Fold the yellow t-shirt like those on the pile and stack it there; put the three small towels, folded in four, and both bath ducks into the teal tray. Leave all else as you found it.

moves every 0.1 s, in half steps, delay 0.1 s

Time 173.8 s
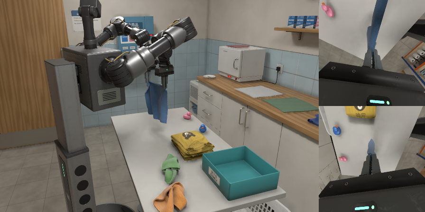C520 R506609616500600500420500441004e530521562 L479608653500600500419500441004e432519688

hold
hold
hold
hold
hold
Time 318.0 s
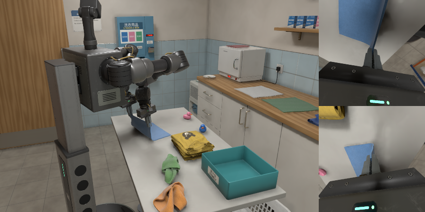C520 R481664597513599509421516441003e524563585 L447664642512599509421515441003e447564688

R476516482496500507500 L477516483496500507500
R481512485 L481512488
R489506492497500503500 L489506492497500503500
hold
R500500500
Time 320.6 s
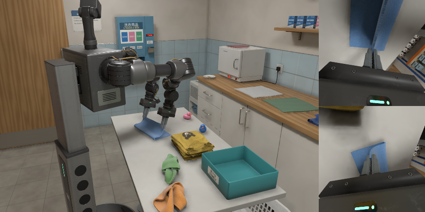C520 R502673611473594480422467447003e531572576 L470674658473594480422467447003e445571691

R523534517493500510500 L523534517493500510500
R519532512494500506500 L517532511496500507500e524540464
R513530510494500506500 L514528508496500504500
R509524506 L509524506496500504500
R504520504497500503500 L506520506
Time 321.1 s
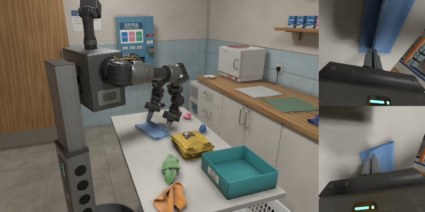C520 R508682615465590474426456449003e523580584 L476682662465590474426456449003e451580682

R504512501e487520507 L503512503500500503500
hold
hold
hold
hold
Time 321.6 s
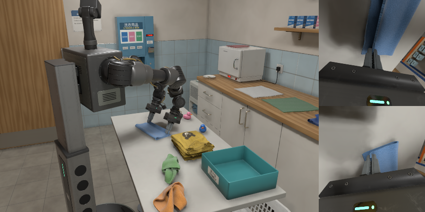C520 R509685616464589473426455450003e520584586 L477685662464589473426455449003e453583678

R500498500501500499511 L500498500501500499511
R501496501503500497521 L501498501503500497521
R504494501506500494500 L503496503504500493500
R504494504507500490521 L504494504507500490523
R511494508511500486500 L511494508511500486500
R516494512515500481500 L517492511515500481500
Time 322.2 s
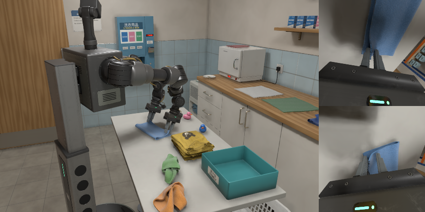C520 R510684616468591476425459448026e523582583 L478684663467591476425459448019e451581681

R523490517517500477500 L523490517517500477500
R523486517518500476500 L523484517518500476500
R520474517517500477500 L519474515517500477500
R513466513517500480500 L514466511515500479500
R506470508513496487500 L506470508510500484500
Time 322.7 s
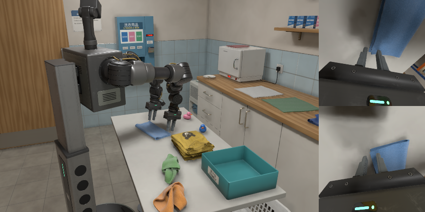C520 R514682619483598487420478445026e529577578 L482682666482598487420478445026e446576688

R497482503506492494500 L496478507504498490500
R494488503501486499500 L490484507500496494500
R492488503501484499503 L486480509499496496503
R490486504503480500500 L483476512498496493500
R487484504503478500500 L480472512498496493500
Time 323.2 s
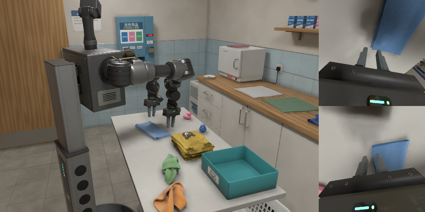C520 R514676621492599493423489437026e531572577 L482675668493599492419490442028e441571694

R486482506504474499500 L478470512498494490500
R483482506504470499500 L478470512498494490500
R483482506504468499500 L476468513497492489500
R482482507504468499503 L475468512496492490503
R480486509504466499500e489478511 L475468512493492490500
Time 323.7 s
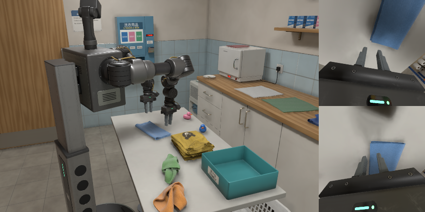C520 R511672622494600494439492421029e530568578 L477668671502600491421496438029e430566702

R477490509506464500500e490480513 L475468509490492487500
R477492509504462499500e489484517 L473468510490492487500
R475496509504462499500e489488517 L470468510490492487500
R473498510503462500500e483486520 L472466509490490487500
R475500509503462500504e482488519 L472468509488490486500e424484527
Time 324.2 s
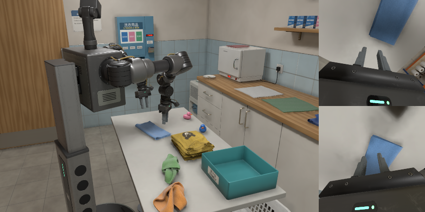C520 R505670625496600497465496406032e527564581 L470661674512598485426499433032e415563711

R475500509501460499500e480494520 L473470507488492486500e427490521
R472500509501460499505e480496520 L473470507490492487500
R470502510501460499500e482496521 L475474506489492489500
R470502510503462500500e478492520 L476474505489492489500
R472504512503462500500e478494520 L477476506491492489500
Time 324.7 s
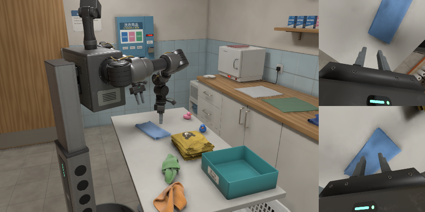C520 R499670627498600497497497400037e523562586 L464653676524594477431500428032e397561716

R472504509503462500500e483504514 L479478505491492489503
R472504509501464499503e486510514 L480480503493492490500
R472504509501466499500e487514513 L482484502491494492500
R475508509501468499500 L484486502494494492500
R475506509503470500500e490514510 L486488503494496492500
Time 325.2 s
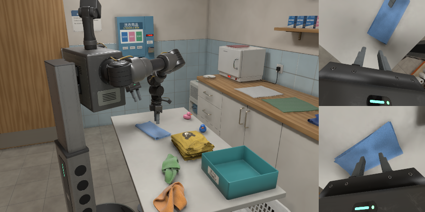C520 R492671630499600498528499404040e518563590 L459648677534590473436501423035e383562718

R476506507503472500500e490512510 L489492500494496494500
R479506507500476500500e489516509 L492494500
R483508506500478500503e490516507 L496496499499498499500
R483506506500480500500e493518504
R486504506503484500500e496516504
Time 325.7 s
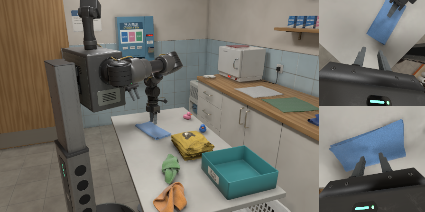C520 R487673632500600499549499413040e515566593 L456646677538588470438501422035e376562718

R489504503501488499500e499514499
L500500500
R497502500
hold
R500500500
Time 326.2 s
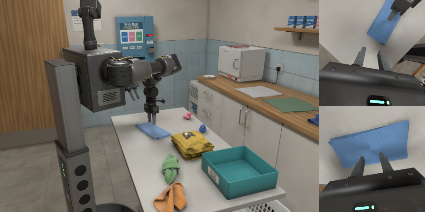C520 R484673633500600500557500418043e515569593 L456646677539587471438501421035e375562718

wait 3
R500506500
R499514501e503522494
R500526503
R500532503
R500538503e496538496
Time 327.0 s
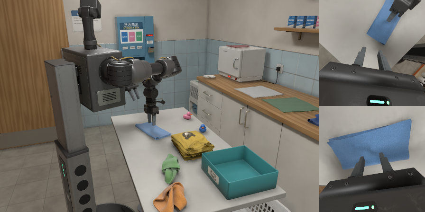C520 R484676633500600500556500417043e515572593 L456646678539587471438501421035e375562718

R499538501e496546496
R499538501e497544492
R501536501
R500528500
R500522500
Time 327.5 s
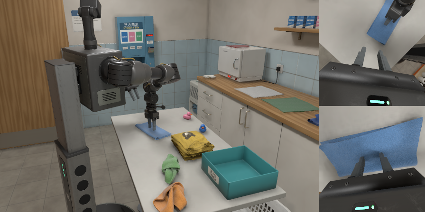C520 R484685634500600500556500417043e513582592 L456646678539587471438501421035e375562718

R500512500
hold
R500508500500500500494
hold
hold
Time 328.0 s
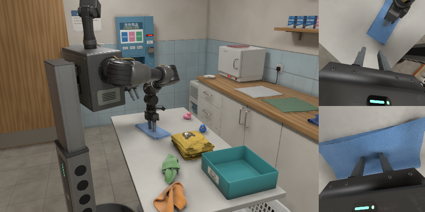C520 R484687634501600500556500417043e513583592 L456646677539587471438501421035e376562718

hold
R500508497500500500494
hold
hold
hold
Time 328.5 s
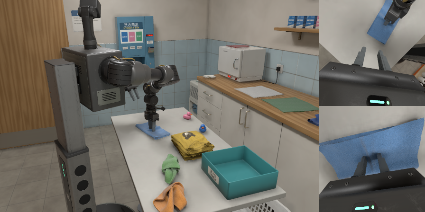C520 R484687634501600500556500417032e513583592 L456646677539587471438501421035e376562718

R500508497499500501493
hold
hold
hold
R501508499500500500494
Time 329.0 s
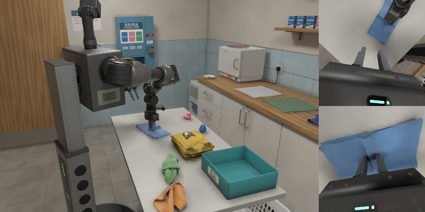C520 R484687634500600500556500417025e513583592 L456646677539587471438501421035e376562718

hold
hold
hold
R501508499500500500493
hold
hold
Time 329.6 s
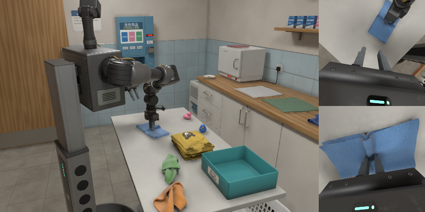C520 R484687634500600500557500417015e513583592 L456646677539587471438501421035e376562718

hold
R503508497499500501493
hold
hold
hold
R501508499500500500495
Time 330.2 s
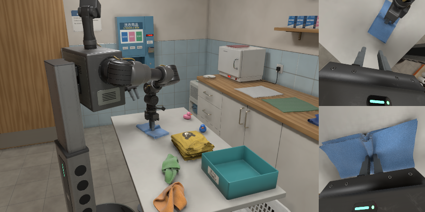C520 R484687634500600500557500418011e513583592 L456646677539587471438501421035e375562718

hold
hold
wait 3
R503500497
R503490497
R503478497
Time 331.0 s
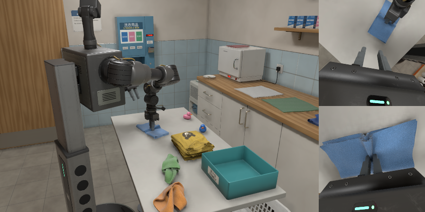C520 R484686634499600500557501418009e513583592 L456646677539587471438501421035e376562718

R501468499
R501458499
R500452497
R501444499
R503442497499502499500
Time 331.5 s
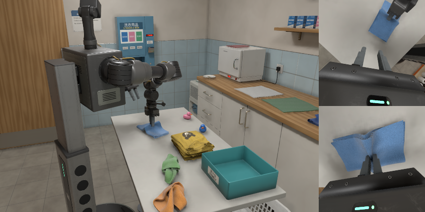C520 R485677633500600500557501418008e515578591 L456646677539587471438501421035e376562718

R504438496500502497500
R508434494
R513432493503500497500e517442491
R514432491
R515432490501502499500
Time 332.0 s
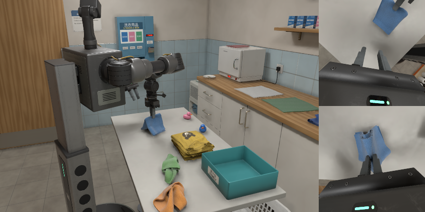C520 R486662632502600502556500417008e519566590 L456646678538587470438501421035e375562718

R518434490501502499500
R524438487501502496500
R524442487
R528446485501502496500e514444477
R531448485503504497500e510434476
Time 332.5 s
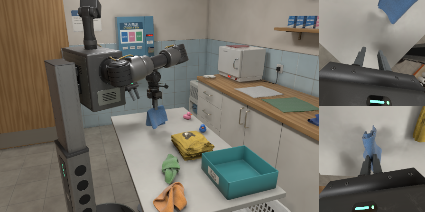C520 R491647629504600503555500416008e523554585 L456646678539587471438501421035e375562718

R532454484e512442473
R532458484501502499500
R529466484501502499500
R530470487
R524478487501502499500
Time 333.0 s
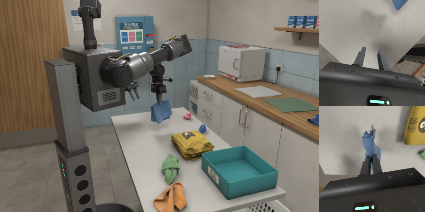C520 R499636626506600505553501415008e527542578 L456646677539587471438501421035e375562718

R518482490
hold
hold
R500500500
hold
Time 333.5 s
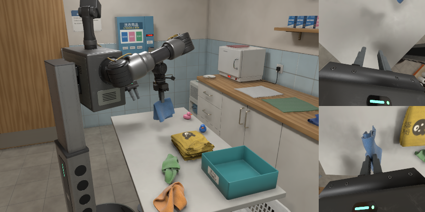C520 R502633624506600505553501415008e529539575 L456646677539587471438501421035e375562718

hold
hold
hold
hold
hold
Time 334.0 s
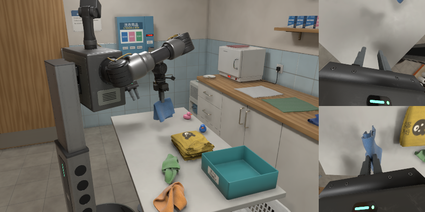C520 R502633624506600505553501415008e529539575 L456646677538587471438501421035e375562718

hold
hold
hold
hold
hold
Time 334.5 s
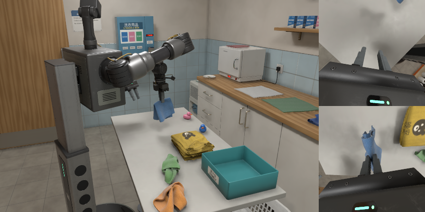C520 R502633624506600505553501415008e529539575 L456646677539587471438501421035e375562718

hold
hold
hold
hold
hold
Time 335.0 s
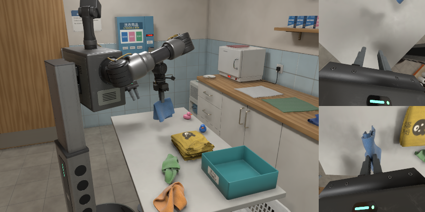C520 R502634624506600505553501415008e529539575 L456646678538587471438501421035e375562718

hold
hold
hold
hold
hold
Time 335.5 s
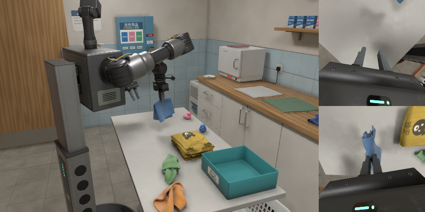C520 R502634624506600505553501415008e529539575 L456646678538587471438501421035e375562718

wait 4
R507498496501502499500
R514496491
R524494484500502497500
R529494481501502496500
R535494478
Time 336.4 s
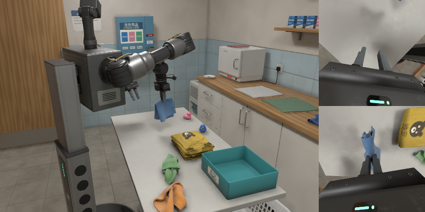C520 R505633622508600506552501414008e530539573 L456646678539587471438501421035e375562718

R539492474503502497500
R545490468503502497500
R549490464504502496500
R555490458504502496500
R560490455506504494500e527486437
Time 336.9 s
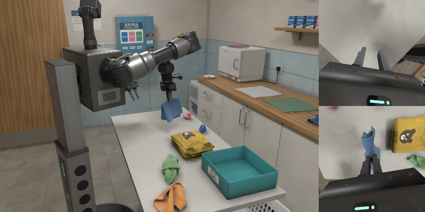C520 R515631615511599508551502414008e536537563 L456646678539587471438501421035e375562718

R563490450506504494500
R566490444504504493500
R566490435504504493500
R565494433503504494500
R564496428503504494500
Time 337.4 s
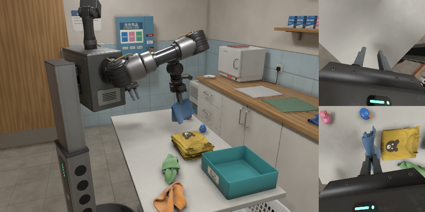C520 R531629602516598512548503412008e542535546 L456646678539587470438501421035e375562718

R563496427501504496500
R564496426500506494500e514498411
R563496424500506494500e510500409
R561496423500506494500e506502411
R561498420e503508408
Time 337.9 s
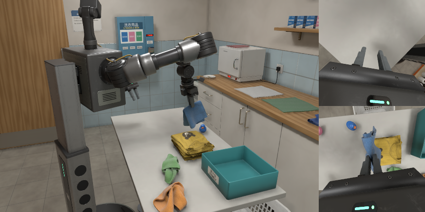C520 R545628586520597512545502411008e547536524 L456646677538587471438501421035e375562718

R560498419499506496500
R554498416500506494500
R550498414500506494500
R545498413500504494500
R540498410499506496500
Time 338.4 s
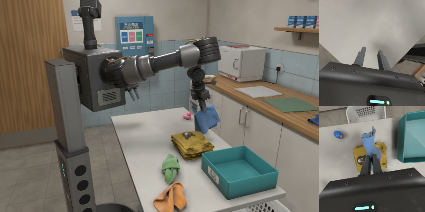C520 R559627564525596511541500409008e546539502 L456646677538587471438501421035e375562718

R534500408496506499500e479512415
R531500405494506500500e476514421
R533500403493506502500e473514424
R531500399492506503500e472518428
R531502399492506503500e471520430
